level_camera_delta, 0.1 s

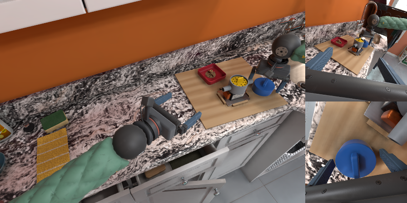R 461 639 588, 0 100 0, -89 0 46, 110. L 65 472 363, 72 18 67, 69 -5 -72, 110. Camera 1584, -5 77 63, 100 6 0

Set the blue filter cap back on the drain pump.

R500500500500500500468 L500500500
